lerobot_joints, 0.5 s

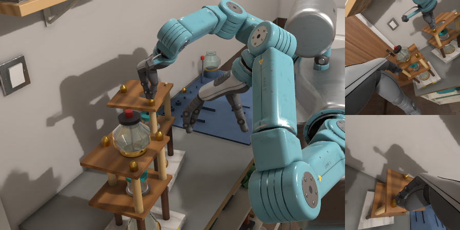R joints 130 -2 -97 68 85 -105 105, 552 -4 334, 1 1 -100, 75 -66 0, 0, tips 15 41 124, 23 48 125, 6 52 124. L joints 124 64 -50 130 105 -115 67, 339 269 402, 0 0 -100, -100 0 0, 96, tips 15 12 123, 21 -106 124, 4 -106 125. Torso joints 248. Base. Camera 280 1045 878, 17 -85 -50, -98 -17 -6
{"right_j1.pos": 130.2, "right_j2.pos": -2.4, "right_j3.pos": -96.7, "right_j4.pos": 68.3, "right_j5.pos": 84.7, "right_j6.pos": -105.4, "right_j7.pos": 104.9, "right_grip.pos": 0, "right_thumb_x.pos": 15.2, "right_thumb_y.pos": 41.5, "right_thumb_z.pos": 124.0, "right_index_x.pos": 23.2, "right_index_y.pos": 48.3, "right_index_z.pos": 125.0, "right_middle_x.pos": 6.3, "right_middle_y.pos": 51.8, "right_middle_z.pos": 124.4, "left_j1.pos": 123.9, "left_j2.pos": 64.3, "left_j3.pos": -49.8, "left_j4.pos": 130.3, "left_j5.pos": 104.7, "left_j6.pos": -115.0, "left_j7.pos": 67.3, "left_grip.pos": 100, "left_thumb_x.pos": 15.2, "left_thumb_y.pos": 12.0, "left_thumb_z.pos": 123.1, "left_index_x.pos": 21.2, "left_index_y.pos": -105.7, "left_index_z.pos": 124.2, "left_middle_x.pos": 4.1, "left_middle_y.pos": -106.2, "left_middle_z.pos": 125.3, "t1.pos": 248.1, "forward.pos": 0.0, "left.pos": 0.0, "turn_left.pos": 0.0}

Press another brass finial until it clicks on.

{"right_j1.pos": 128.5, "right_j2.pos": -2.0, "right_j3.pos": -97.5, "right_j4.pos": 69.7, "right_j5.pos": 84.1, "right_j6.pos": -104.4, "right_j7.pos": 106.1, "right_grip.pos": 0, "right_thumb_x.pos": 16.1, "right_thumb_y.pos": 48.5, "right_thumb_z.pos": 122.0, "right_index_x.pos": 23.1, "right_index_y.pos": 47.2, "right_index_z.pos": 123.9, "right_middle_x.pos": 5.8, "right_middle_y.pos": 49.0, "right_middle_z.pos": 123.4, "left_j1.pos": 123.8, "left_j2.pos": 64.1, "left_j3.pos": -50.0, "left_j4.pos": 129.8, "left_j5.pos": 104.3, "left_j6.pos": -115.1, "left_j7.pos": 67.1, "left_grip.pos": 100, "left_thumb_x.pos": 15.2, "left_thumb_y.pos": 12.0, "left_thumb_z.pos": 123.1, "left_index_x.pos": 21.2, "left_index_y.pos": -105.7, "left_index_z.pos": 124.2, "left_middle_x.pos": 4.1, "left_middle_y.pos": -106.2, "left_middle_z.pos": 125.3, "t1.pos": 246.9, "forward.pos": 0.0, "left.pos": 0.0, "turn_left.pos": 0.0}
